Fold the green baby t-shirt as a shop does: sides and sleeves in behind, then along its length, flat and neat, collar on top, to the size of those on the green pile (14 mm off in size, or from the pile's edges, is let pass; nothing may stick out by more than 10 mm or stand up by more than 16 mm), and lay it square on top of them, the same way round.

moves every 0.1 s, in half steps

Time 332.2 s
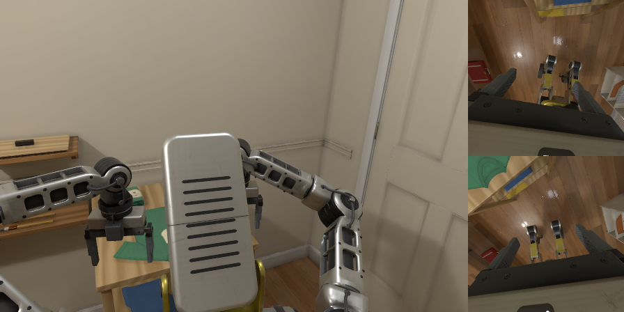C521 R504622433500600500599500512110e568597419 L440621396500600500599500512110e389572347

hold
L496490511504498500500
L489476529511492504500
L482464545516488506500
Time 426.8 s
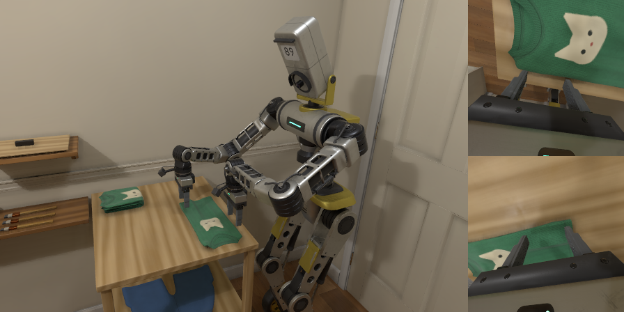C521 R451665540500600500459500591071e498627592 L504665510500600500459500591070e540606447

R498528501 L500528500
R498528501 L500528500
R500526500 L503528501
R500524500 L503524501501498502500
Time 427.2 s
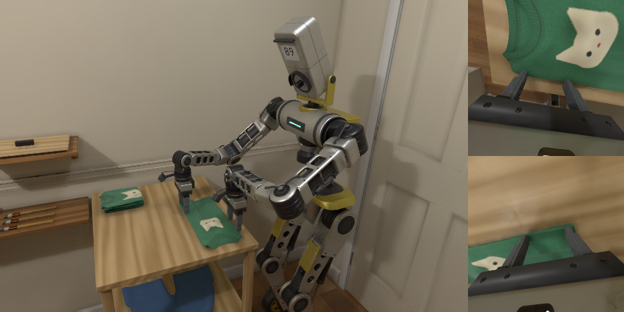C521 R451670540500600500459500591071e499628592 L504670510500600500459500591070e541608448

R498520501 L500520500
R498512501 L500512500500500500500
hold
L500500500
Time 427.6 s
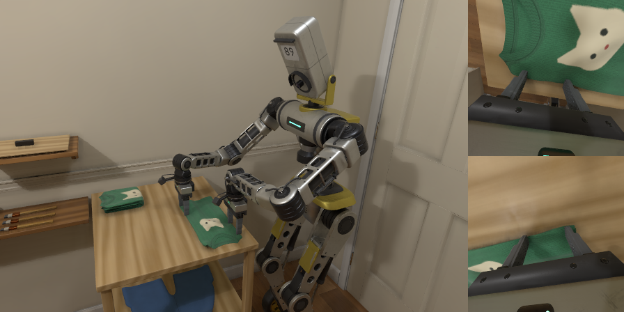C521 R451674541500600500459500591071e500629592 L504674510500600500459500591070e542610449

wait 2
R500504500 L500504500
R500506500 L500506500
R500508500 L500506500
R500508500 L500508500
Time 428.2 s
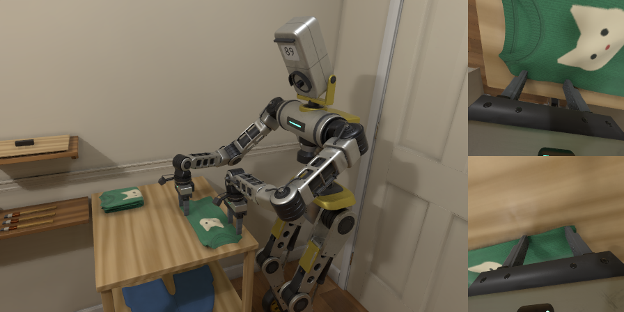C521 R451674541500600500459500591071e500629592 L504674510500600500459500591070e542610449

R500508500
R500510500 L500510500
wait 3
R501498502
R505492502
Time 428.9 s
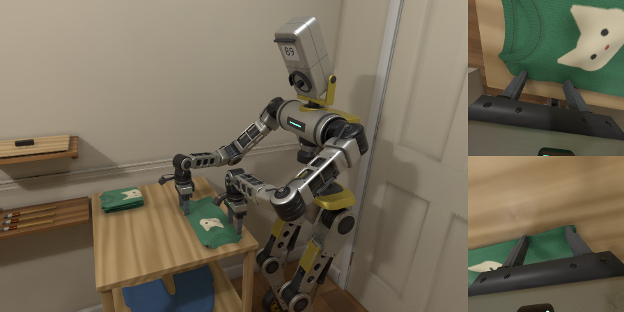C521 R451673541500600500459500591071e500629592 L504674510500600500459500591070e542610449

R509484505500502500500
R511474506
R513472505
R519480509
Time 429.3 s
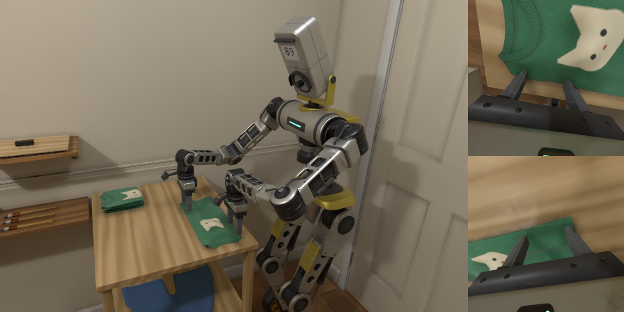C521 R454668542500600500460500592071e500629594 L504674510500600500459500591070e542610449

R536490517
R552500523
R555504526e521508550
R552508525e509494557
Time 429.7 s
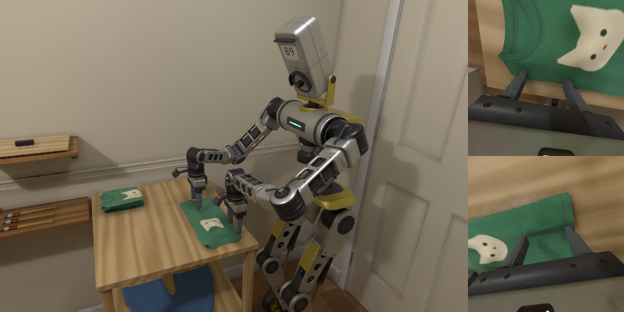C521 R465668547499600500460500592071e505632602 L504674510500600500459500591070e542610449

R538514516e504492544
R519518509e503496523
R509522505e505500511
R506526504499500498500
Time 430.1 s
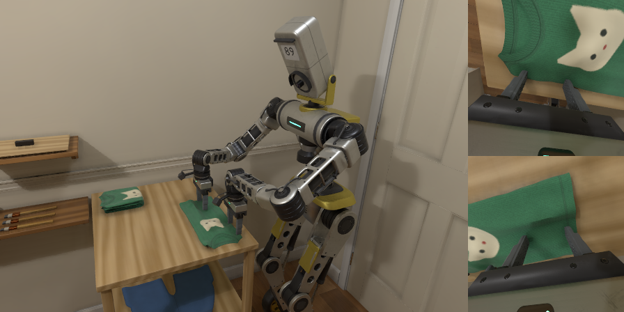C521 R469672549500600500460500592071e506631609 L504674510500600500459500591070e542610449

R504524500
R503516501
R500508500
hold
R503508501
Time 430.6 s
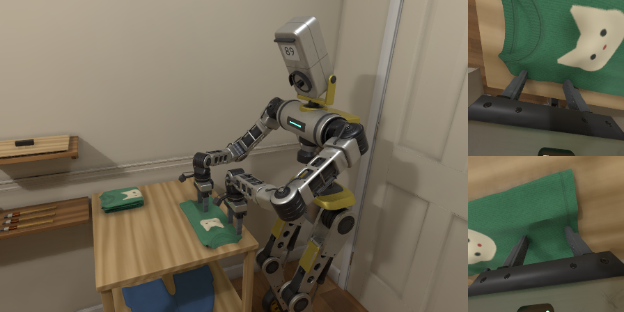C521 R470674549500600500460500592071e507631610 L504674510499600500459500591070e542610449

R505508502500504500500
R505506502501506497500
R508506503501506497500
R506508504499506498500
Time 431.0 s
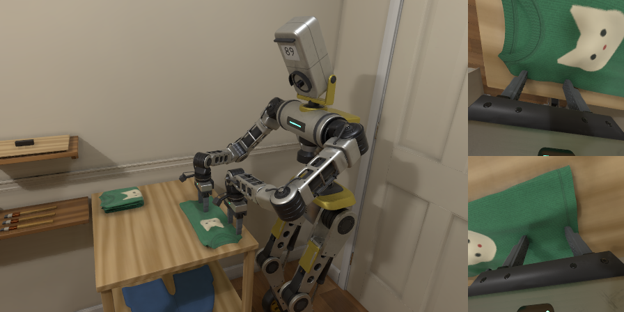C521 R470674549500600500463500593071e508632610 L504674510500600500459500591070e542610449

R506506504
R503506503502502499500
R503508501502502499500
hold
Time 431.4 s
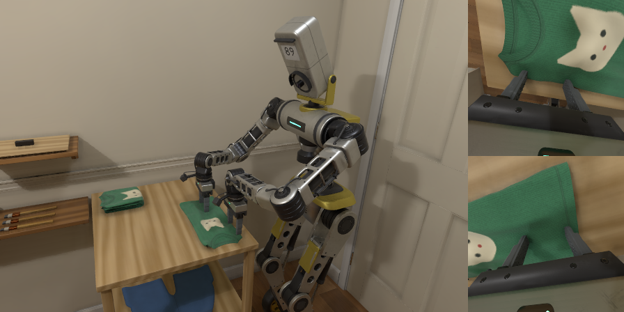C521 R471675550500600500465500594071e509632610 L504674510499600500459500591070e542610449

hold
R503498501499500498500
R503488503
R503476503499498498500
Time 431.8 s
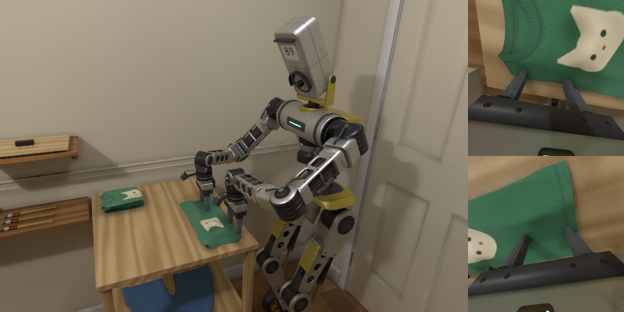C521 R472673550500600500465500594071e509632610 L504674510500600500459500591070e542610449

R505468502500496500500e486486508
R506472504500496500500e482482514
R512480508e487484516
R526490515502496499500e497484528
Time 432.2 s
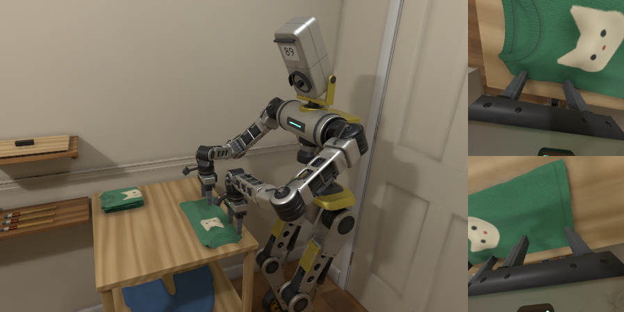C521 R474667551500600500463500593071e506629613 L504674510500600500459500591070e542610449

R539498520500494500500e502482540
R545502524499496498500e511488541
R543504523499496498500
R525510513
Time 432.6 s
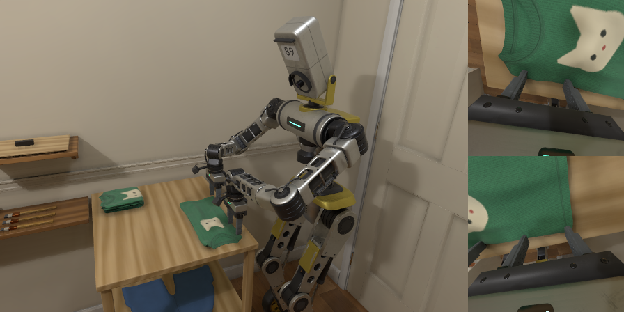C521 R484668556501600500459501591071e508626622 L504674510500600500459500591070e542610449

R511520506
R505528502
R503530501
R500526500
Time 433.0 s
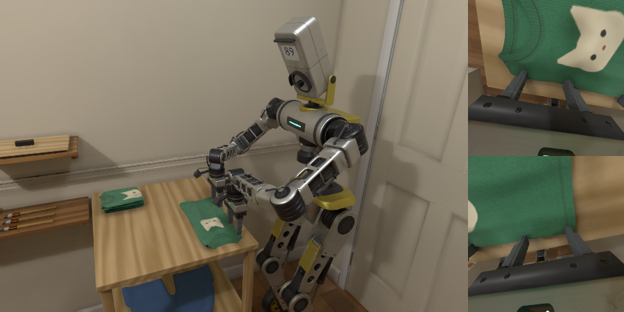C521 R485672557501600500459501591071e511627623 L504674510500600500459500591070e542610449

R500520500
R500510500
hold
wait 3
R500498500 L500500500
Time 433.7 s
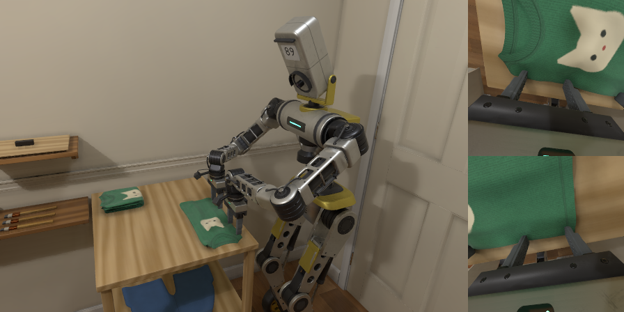C521 R485674557500600500459500591071e511628623 L504674510499600500459500591070e542610449

R500488500 L500490500
R497474499 L500474500
R497460499 L500460500
R497458499e478482499 L500458500
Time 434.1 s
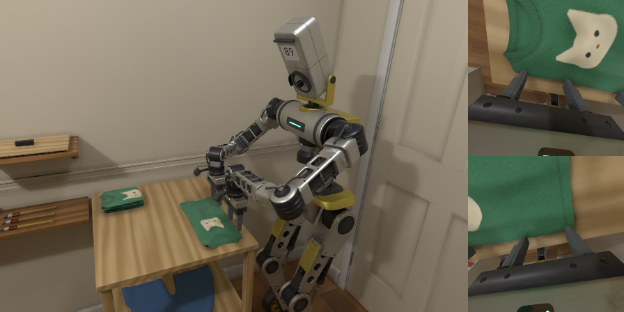C521 R484669556501600500459501591071e510627623 L505669510500600500459500591070e541608448

R496460495e470472502 L500462500
R491466489e466472493 L503468497
R486468478500498500503e464476483 L504474494498498501503
R478472459501494502500e455476467 L506478489497498503500
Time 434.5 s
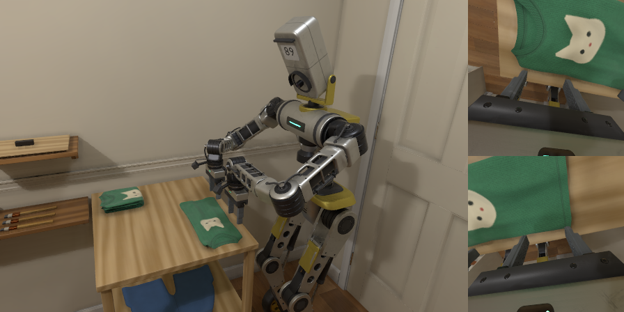C521 R483662555501600500459501591071e502621622 L505662510500600500459500591071e540605446

R472472440499492503496e446470451 L511478484497498503495
R466472427499492503500e445466439 L515480478497496503500
R464472417499490503500e455474426 L516482478498496505495
R464474411497490503500e465484415 L518482475496496506500
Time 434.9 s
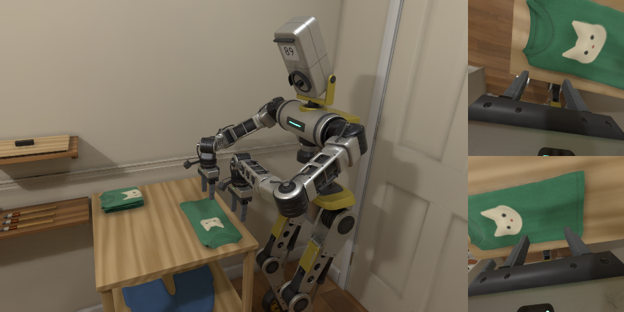C521 R476655541499600500454500589068e491615608 L507657506496600498456500590067e543602442

R467476409497490503497 L519484472496496506500
R474478409499490503500 L519484472496496506500
R482478412499492503500 L517484473496496506497
R495480422497494503500 L516484476498496505507
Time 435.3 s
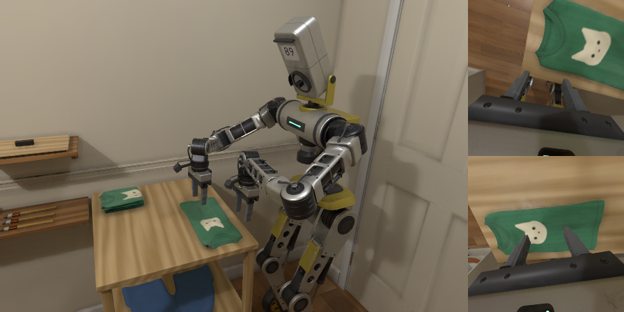C521 R469650521497600499447500585065e486611588 L511653500491600495454500589064e547601437

R505482430 L515484478498496505500
R516484436498498501500 L515484480495496504500
R525486441500498500496 L514484481497496503500
R531486441 L514482481497496503500
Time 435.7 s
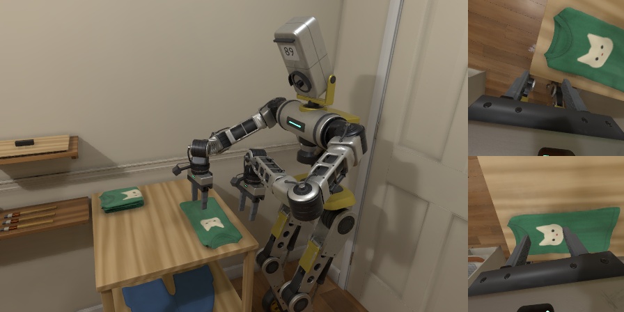C521 R471646506497600498445500583063e486609574 L515650495488599493451501587064e550599433

R536486437 L515482478497498503496
R539486433 L513482479498498505500
R539486433498500501497 L513482479498496505500
R541488434 L515482480497496503500
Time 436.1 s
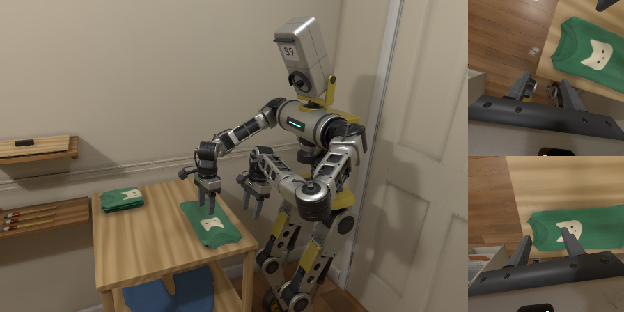C521 R480643490496600498445500583058e490606560 L518645490484598490449500586060e554596429

R539488435 L514484481497496503500
R538488436 L514484481497498503500e514484487
R537490440e523466447 L512484482497498503497e511482484
R535490446e513456455 L511486484497496503500
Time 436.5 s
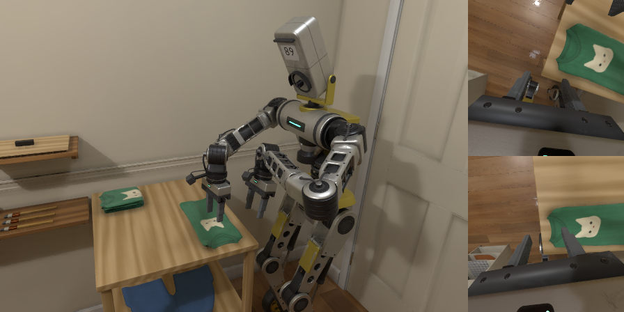C521 R487640477496600498445500583058e495601547 L520642486481598488447500585060e558593426

R531492452500500500497e519462457 L510488487497498503500
R527492458e525474461 L508490488497498503500
R522494464 L507492491499498503500
R516496476 L506494493
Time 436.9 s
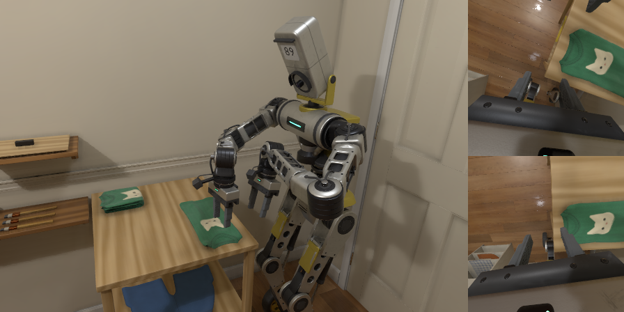C521 R494639466496600498445500583055e500594539 L523639483479597486445500584057e560592424

R509498485 L502496495500500500503
hold
R501500497 L500500500500500500497
R500500500
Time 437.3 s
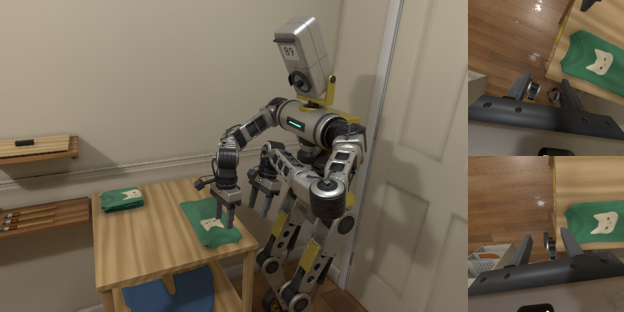C521 R495638464496600498445500583055e502594537 L523638482479597486445500584060e561591423

hold
hold
hold
R498502505500504500500
R494502511500506500504
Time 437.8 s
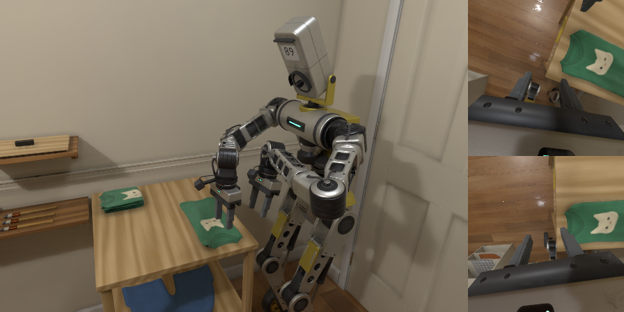C521 R495639465496600498446500584055e501594537 L523639482479597486445500584055e561591423

R487502521500508500500
R482504529500512500500
R477506538500516500500
R474508546500520500500
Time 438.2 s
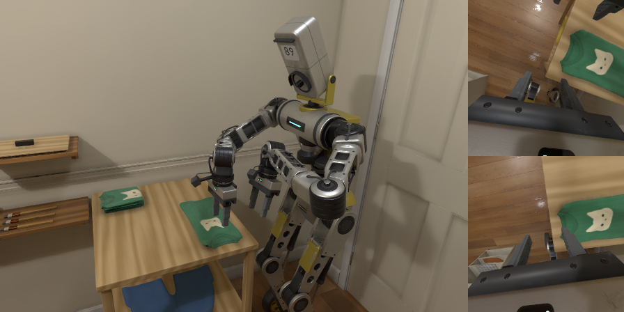C521 R492639471496600498453500588059e497597543 L523639482479597486445500584055e561591423

R470508552500524500500
R468510557499526498505
R465512561501526497500
R464512563502528499500
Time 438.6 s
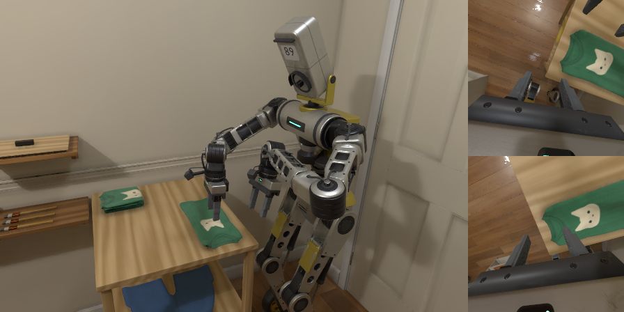C521 R486641482496600498469501595064e491603555 L523639482479597486445500584055e561591423

R466512563500528500500e473510559
R466512563500530500500e469496564
R466512563502530499500e475498559
R469512559502528499505
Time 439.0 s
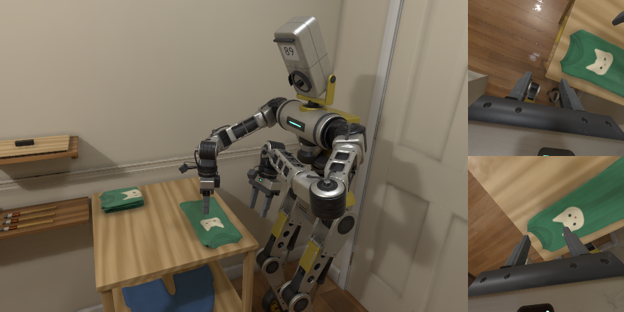C521 R478644496496600499491500600064e486604568 L523639482479597486445500584055e561591423

R472514556500528500500
R475512552500526500500
R478514551501526497500
R483514551501528497500
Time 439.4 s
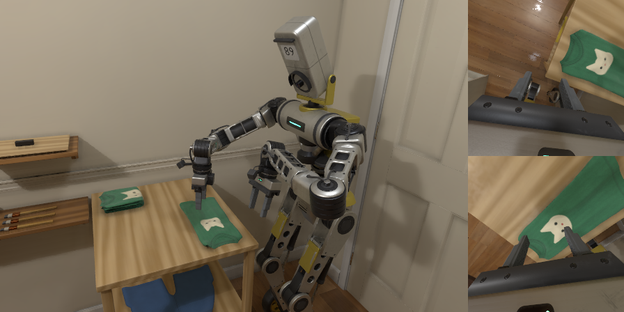C521 R472647509496600500514500599069e485607579 L523639482479597486445500584055e561591423

R488518553500530500500
R492520556500530500504
R493522560499532498500
R497522563499534498506
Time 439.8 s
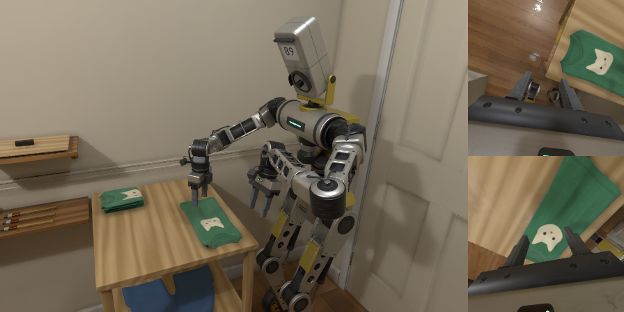C521 R470651522497600501537500593069e486611591 L523639482479597486445500584055e561591423

R502524565500536500500
R504526566500536500509e514510564
R504526566499536498500
R506526565499536498510
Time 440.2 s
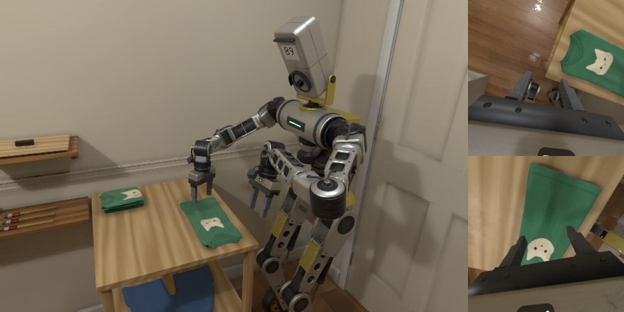C521 R471657536498600500561501579078e490614605 L523639482479597486445500584055e561591423

R507524562499534498500
R508524560499532498500
R509524555500532500500
R510522552502530499504
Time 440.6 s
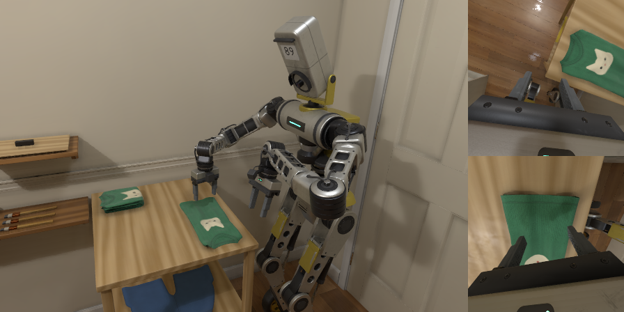C521 R473662549499600500579501561081e496616617 L523639482479597486445500584055e561591423

R509518546499526498500
R509518542499522498500
R509516535500518500500
R507512527500516500500
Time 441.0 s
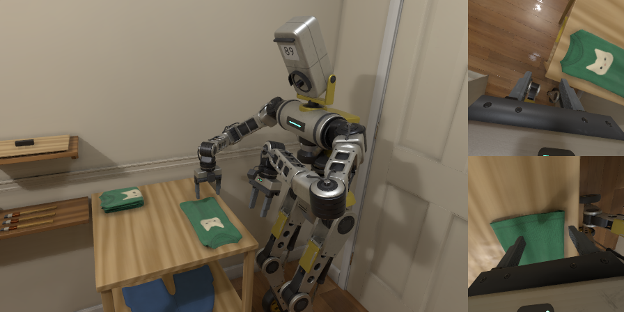C521 R475666559499600500589501546085e501615626 L523639482479597486445500584055e561591423

R504508520500512500500
R503506512500506500500
R501502506
hold
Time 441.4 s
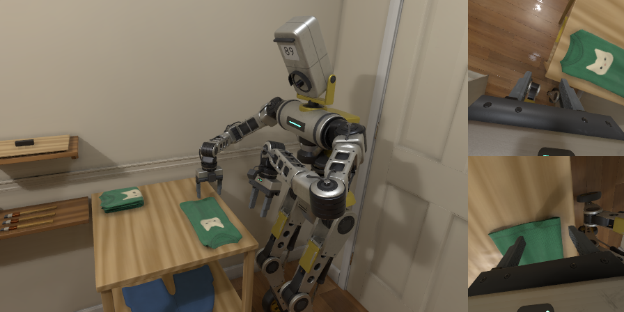C521 R476667562499600500591501541085e502615629 L523639482479597486445500584055e561591423

hold
hold
R499504498499500498509
R499510498
R499514498
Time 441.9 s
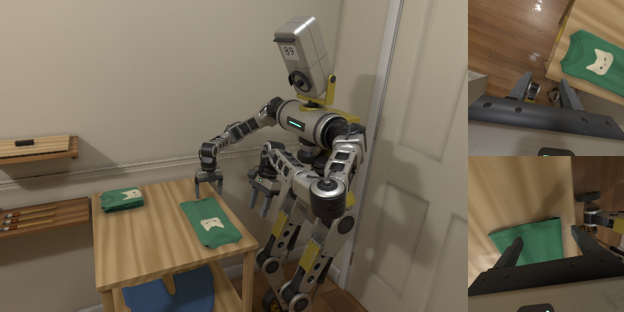C521 R475668562500600500591500541094e503615629 L523639482479597486445500584055e561591423

R499516498
R497516499502500499500
R497516499
R497516499
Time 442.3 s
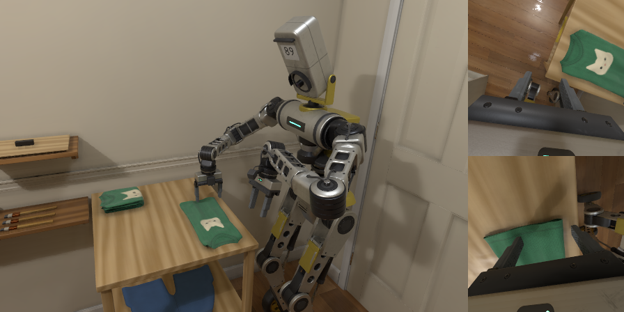C521 R475672561500600500591499541094e503616628 L523639482479597486445500584055e561591423

R497514499
R497512499
R497510499
R497506499
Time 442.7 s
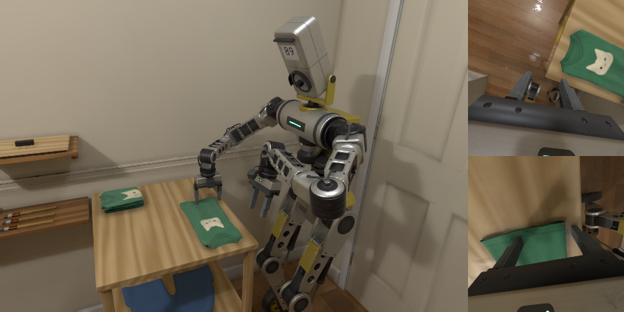C521 R474674561500600500591499541094e503617627 L523639482479597486445500584055e561591423

R497502497500500500495
R495502498
R495502498499500498495
R495502498
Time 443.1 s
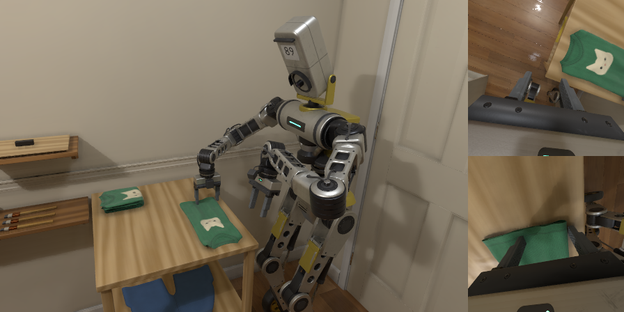C521 R474674561500600500591500541084e503618627 L523639482479597486445500584055e561591423

R495502498500500500494
R494502496
R495502498502500499496
R493502499
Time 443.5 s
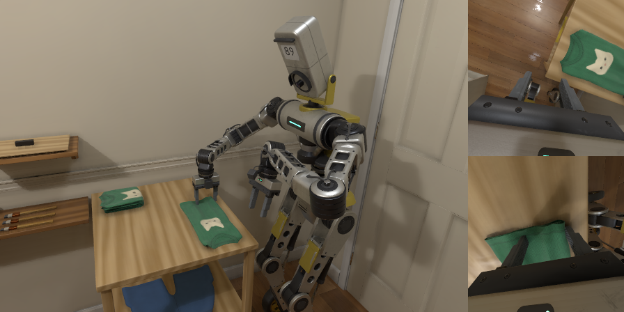C521 R472675560500600500591500541073e502618626 L523639482479597486445500584055e561591423

R495502498500500500494
R495502498
R495502498
hold
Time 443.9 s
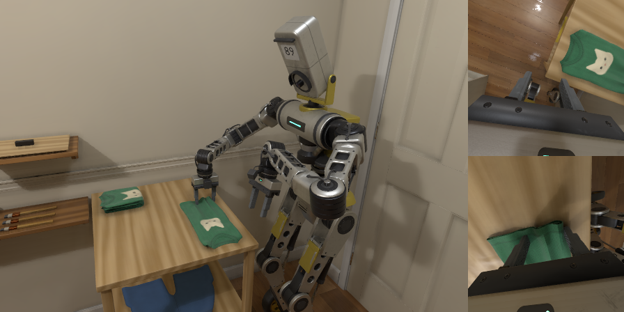C521 R471675560500600500591500541067e502618625 L523639482479597486445500584055e561591423

hold
R500502500500500500495
hold
hold
hold
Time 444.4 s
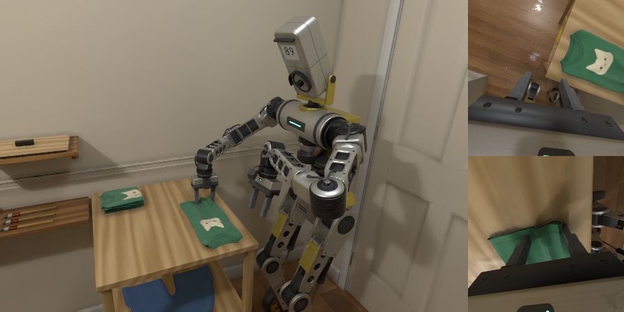C521 R471675559500600500591500541062e502618625 L523639482479597486445500584055e561591423

R501498502501500497500
R503496501501500497504
R503492501
R502488499
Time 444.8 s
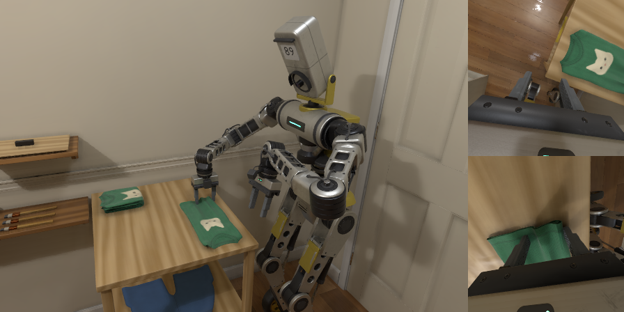C521 R471674560501600500591499541066e502618625 L523639482479597486445500584055e561591423

R500482500e493490503
R501478497500500500505e491488504
R500472496
R502466495500500500503
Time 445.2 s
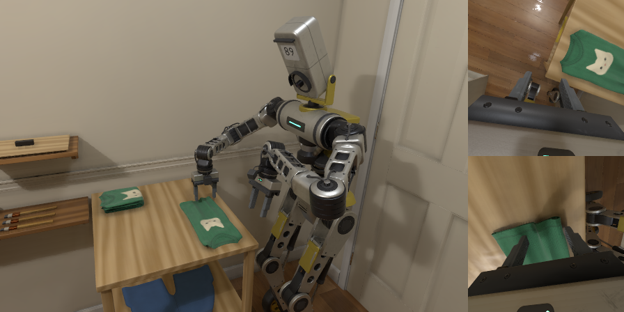C521 R472669559501600500591499541071e500616625 L523639482479597486445500584055e561591423

R501464493
R500468496
R500476496
R500484496
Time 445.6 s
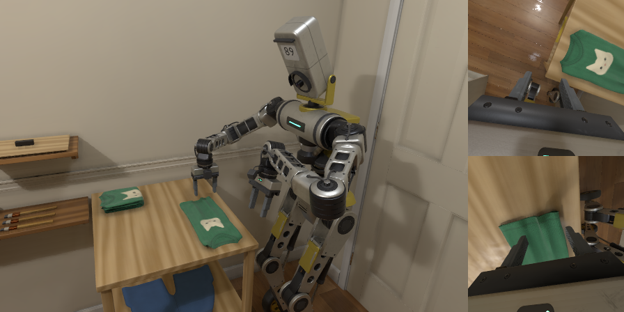C521 R472662558501600500591500541074e499614625 L523639482479597486445500584055e561591423

hold
R500498500
hold
hold
R500500496500498500500
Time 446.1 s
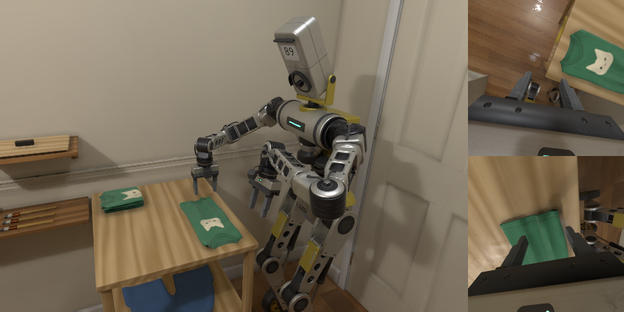C521 R472661558501600500591499541074e498614624 L523639482479597486445500584055e561591423

R499498492500494500500
R498494486499490498500 L499500503
R499492478497486499503 L499500503498500501504
R499492472497480497500 L499500503
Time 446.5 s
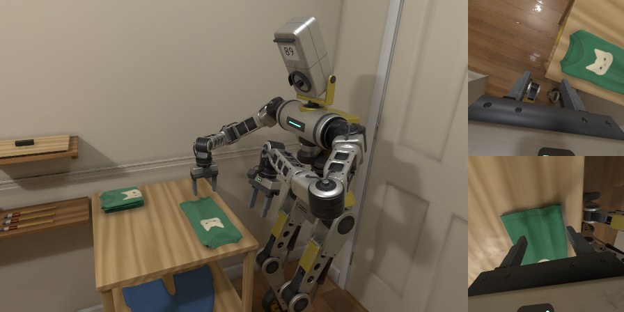C521 R472660554501600499587499549077e497614622 L523639483479597485445500584059e560592424

R496490467497476497495 L501500502
R496488460497474497500 L501500502
R499486457497472497500
R500484454496468495500 L499500503
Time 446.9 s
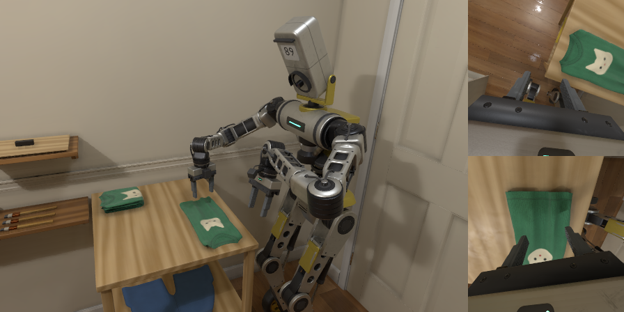C521 R471657545505600497575499566072e493615615 L523638483478597485445500584059e560592424

R500482450496466495500 L500500504
R499482448497464497500
R501484447497464497500 L499500503
R503484446496464495503 L499500503501500502500
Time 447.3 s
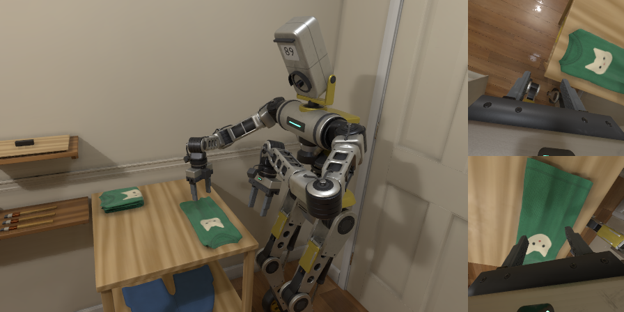C521 R471653535508600496557499582072e489614604 L523638484479597485445501584059e559592424

R503482446496464495497 L500500504
R505482446497464497500e477470451 L500500504
R507482447498464496500e476464454 L500500504500500500505
R508484449498466496500
